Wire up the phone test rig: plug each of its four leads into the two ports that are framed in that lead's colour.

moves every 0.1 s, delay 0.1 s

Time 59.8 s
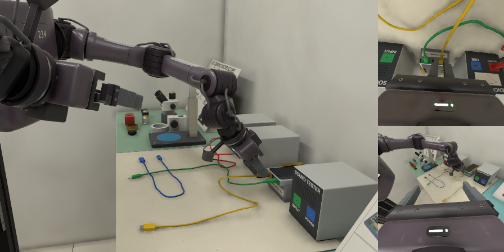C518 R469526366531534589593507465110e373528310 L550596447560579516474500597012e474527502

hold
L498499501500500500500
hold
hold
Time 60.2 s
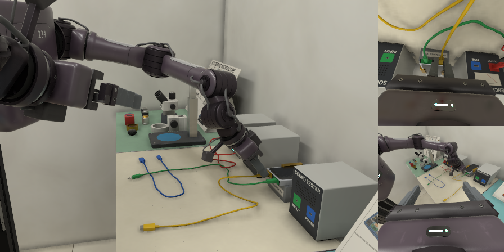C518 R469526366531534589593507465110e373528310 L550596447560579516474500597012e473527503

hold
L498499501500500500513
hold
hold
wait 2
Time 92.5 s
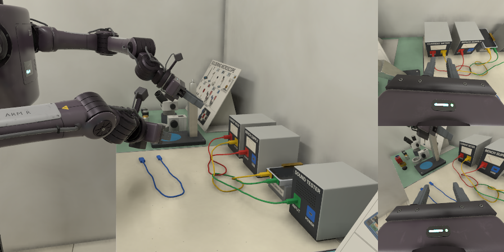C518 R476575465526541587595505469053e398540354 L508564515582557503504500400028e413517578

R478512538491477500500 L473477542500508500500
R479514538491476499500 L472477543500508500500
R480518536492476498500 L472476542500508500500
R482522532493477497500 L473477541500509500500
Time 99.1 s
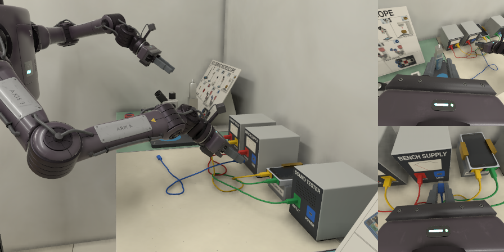C518 R538596471577561518523500403016e433560396 L481542554580557484481500402028e362510605

hold
R505498501
R510498503
R510499503
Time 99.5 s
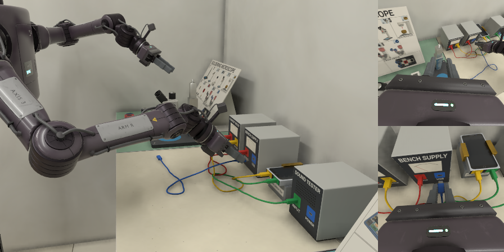C518 R540596471577561518523500403016e433560397 L481542554580557484481500402028e362510605

R508500502
R508498501
R507498500
R506498501e503500510
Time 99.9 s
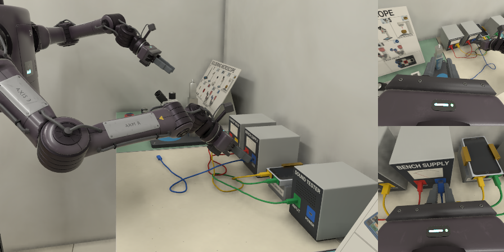C518 R544596473577562518523500403016e436559401 L481542554580557484481500402028e362510605

R508499501
R510499501
R513499501
R515499502
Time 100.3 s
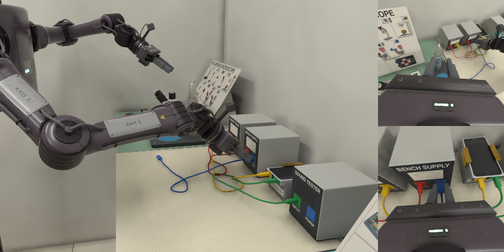C518 R545596473576562518523499403016e436559403 L480542554581557484480500402028e362510605

R517499502
hold
hold
hold
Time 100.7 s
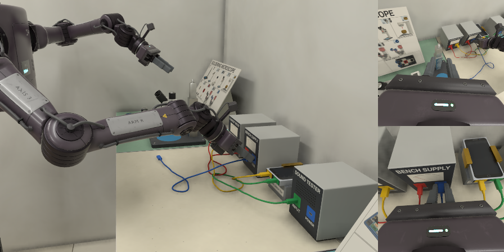C518 R546596473576563518523499403016e437558405 L480541554581557484480500402028e362510605

R508498500
R502498499
R500498499
R498498499
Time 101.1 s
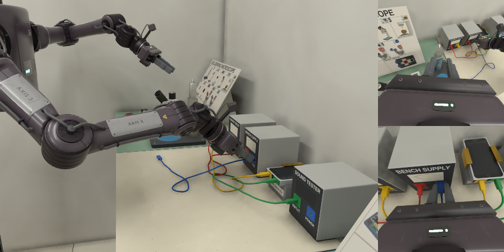C518 R546596473576562518523500403016e437559404 L482542555580557484481500402028e362510605

R498498499
hold
hold
hold
R498498499500501500513
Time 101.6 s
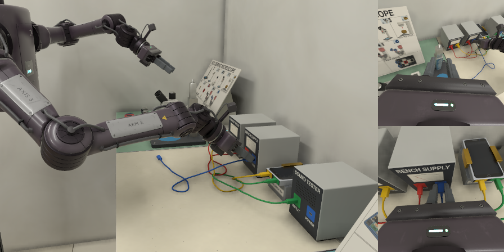C518 R546596473577562518523500403016e436559402 L481542555580557484481500402028e362510605

hold
hold
hold
hold
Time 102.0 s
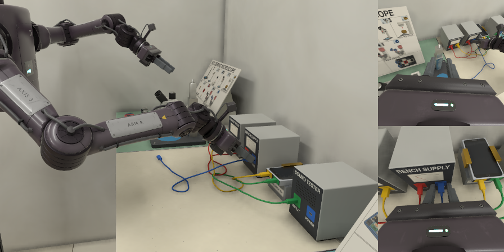C518 R545595473577562518523500403029e436559402 L481542554580557484480500402028e362510605

hold
R498497499
R494490499500499500500
R484482500500497500500
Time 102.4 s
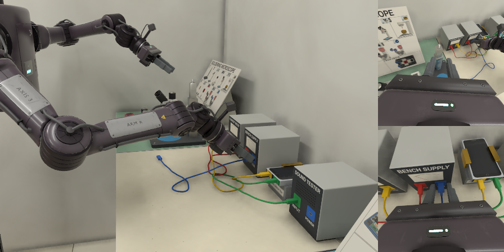C518 R545595473577562518523500403029e436559402 L481542554580557484481500402028e362510605

R472474502500495500500
R464473505500489500500
R461477508500480500500e487505482
R461484510500474500500e488502482
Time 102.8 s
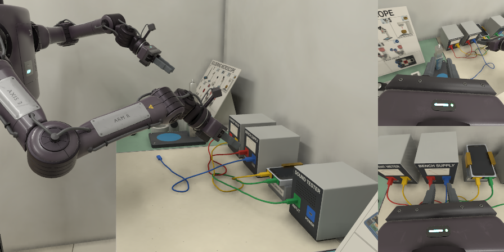C518 R532584475574561528536500407029e432560395 L481542554580557484480500402028e362510605

R461489512500471500500e492497483
R461492514500471500500e495494485
R461496515500471501500e498494489
R461498516501470501500e500494493
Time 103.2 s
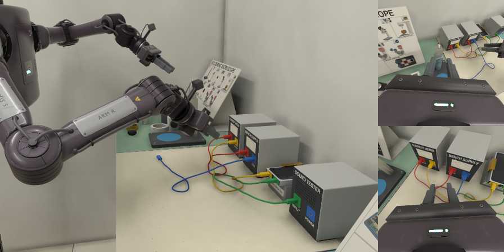C518 R515580480556561556571499429029e428559387 L481542554580557484480500402028e362510605

R461500516501470500500e502495496
R461503517500470500500
R462505517500471500500
R463508517501471500500
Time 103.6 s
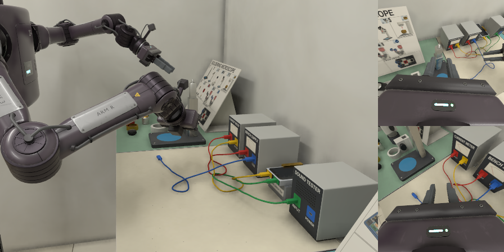C518 R496581488522561576596499473029e429556385 L481542554580557484481500402028e362510605

R464511518501471501500
R466514518501471501500
R468518518501471500500e523484517
R472522516500475500500e524478514
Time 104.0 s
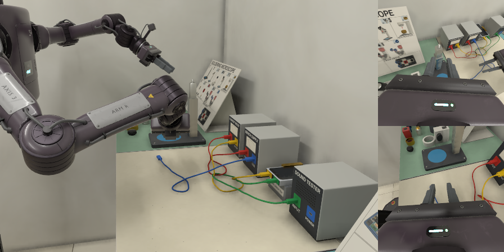C518 R483586495491560579599500511029e434555390 L481542554580557484481500402028e362510605

R479524512500481500500e520484516
R485523509500488500500e512494516
R491518506500494500500
R496511503
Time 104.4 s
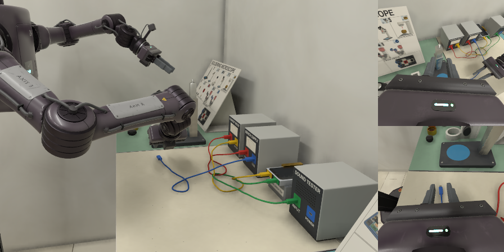C518 R474598501471560574593500537029e441549397 L481542555580557484481500402028e362510605

R498504501
hold
hold
hold
R498504501
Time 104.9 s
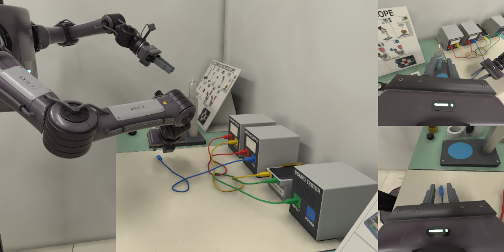C518 R474599501471560574593500537029e441549397 L481542554580557484481500402028e362510605

R497510503
R497516504
R497518503500499500500
R498514501
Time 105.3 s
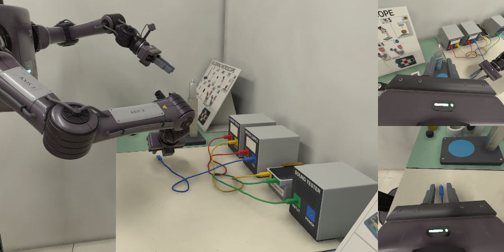C518 R473603502471560574593500537029e441551399 L481542554580557484481500402028e362510605

R499509499
R499504499
hold
hold
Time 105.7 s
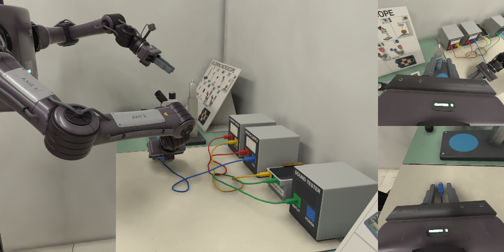C518 R473608503470560574593500538029e441552400 L481542554580557484480500402028e362510605

R499501499500500500471
hold
hold
hold
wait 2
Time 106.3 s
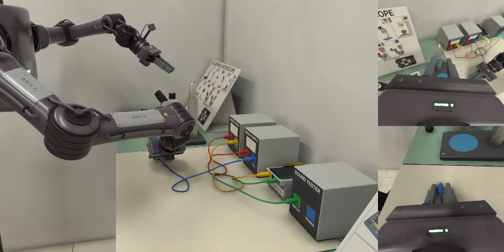C518 R473608503470560574593500538017e441552400 L481542554580557484481500402028e362510605

hold
hold
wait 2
R500492497
R502483494500501500500
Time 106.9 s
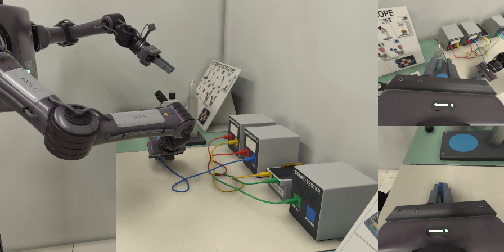C518 R473607503470560574593500538012e441552400 L481542554580557484481500402028e362510605

R509473483500503500500
R516470470500506500500
R522473459501513500500
R525480452501519500500
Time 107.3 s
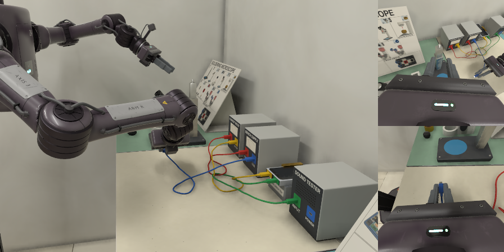C518 R479596494476560576595500530012e440548393 L481542555580557484480500402028e362510605

R527485449500523500500
R528488450500524500500
R529491451500525500500
R530494450500526500500e472495473
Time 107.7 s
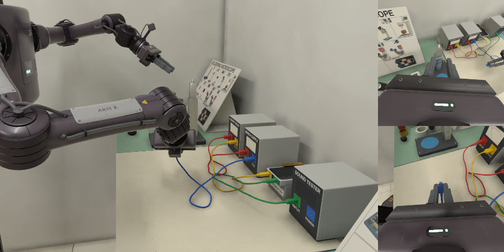C518 R494590469508560579600500490012e426544371 L481542554580557484480500402028e362510605

R530495450500525499500
R531497450500525499500
R532498450500526500500
R532499450500526500500
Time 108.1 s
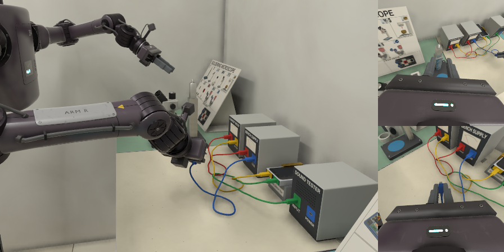C518 R506589449534560572590500457012e418541363 L481542554580557484480500402028e362510605

R533500450500526499500
R534501450500526499500
R534502452500526500500
R536502452500526500500
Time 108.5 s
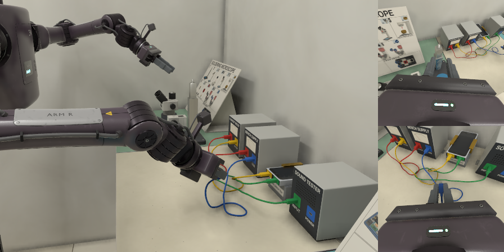C518 R522589427560560554567500425012e413538358 L481542554580557484480500402028e362510605

R537504454500526500500
R538505456499525500500
R539506459499521499500
R539508465500516499500
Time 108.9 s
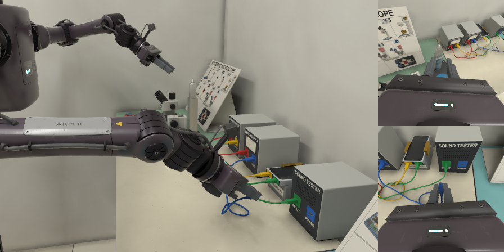C518 R540591407575560527534500406012e415541361 L481542554580557484481500402028e362510605

R535508475500509500500
R529506486499503500500
R521505495
R513503499
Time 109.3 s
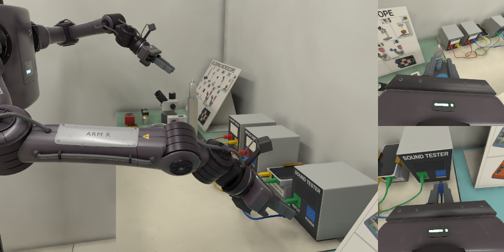C518 R556595397578560518523500403012e427546372 L481542554580557484481500402028e362510605

R505500501
R501498501
hold
hold
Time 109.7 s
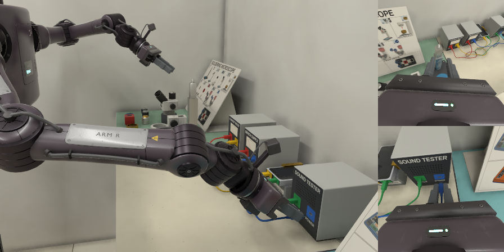C518 R558596397578560518523500403012e428546374 L481542554580557484481500402028e362510605

hold
hold
R498499501
R498498502
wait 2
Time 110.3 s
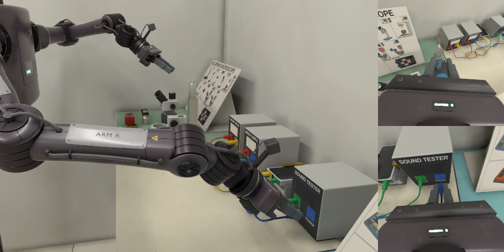C518 R558596398578560518523500403012e428546374 L481542554580557484481500402028e362510605

hold
R501499501
R504499502
R507499503
R507499503
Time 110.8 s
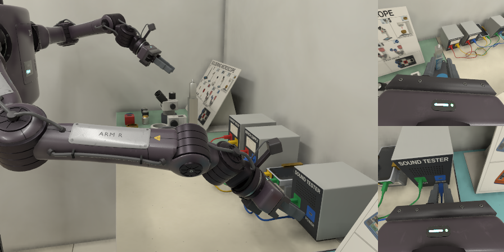C518 R559596398578560518523500403012e429546375 L481542554580557484481500402028e362510605

R506499502
R506498501
R505498502
R507498502
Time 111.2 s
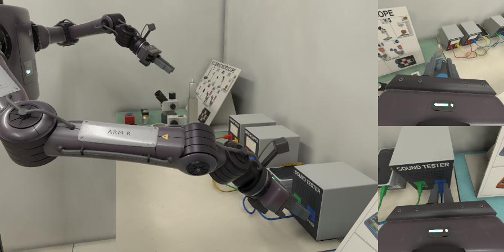C518 R562596399578560518523500403012e432545378 L481542554580557484480500402028e362510605

R509499502
R511499502
R513499502
R512498502
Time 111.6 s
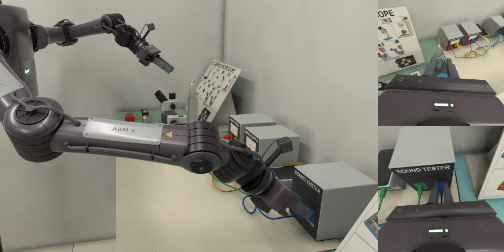C518 R563596399577561518523500403012e435544381 L481542554581557484480500402028e362510605

R512498502
hold
hold
hold
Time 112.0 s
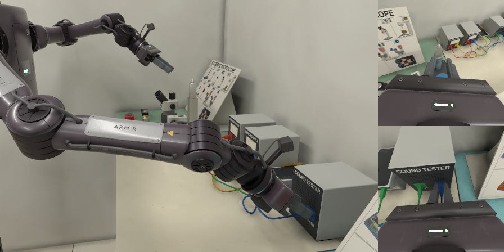C518 R563596399576562518523500403012e436544382 L481542554581557484480500402028e363510605

R507498501
R502498500
R499498500
R498498500
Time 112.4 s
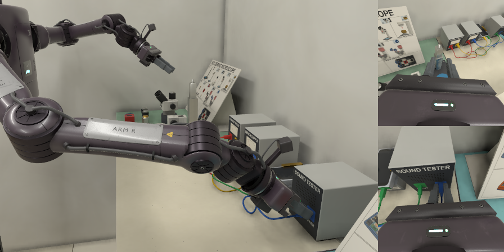C518 R563596399577561518523500403012e435544380 L482542554580557484481500402028e363510605

R498498501
R498498501
hold
hold
R498498500500500500513
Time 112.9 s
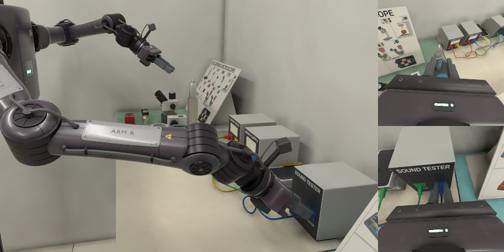C518 R563596399578560518523500403012e434545379 L481542554580557484481500402028e362510605

hold
hold
hold
R498499500
hold
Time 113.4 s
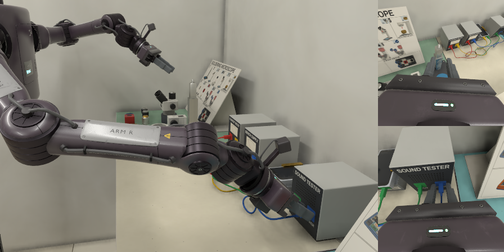C518 R563595399578560518523500403025e433545379 L481542554580557484480500402028e362510605

R497496500
R494490499
R486480497500499500500
R477469496500496500500e483494479
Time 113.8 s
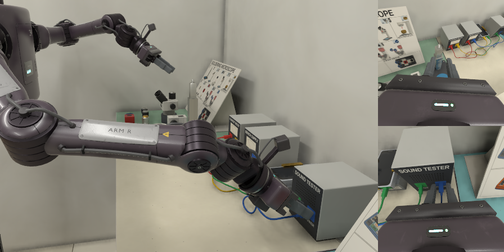C518 R562594399578560518523500403025e432545377 L481542554580557484481500402028e362510605

R469461494500490499500
R464458493501482499500
R461456492501478499540
R460457492501477499540
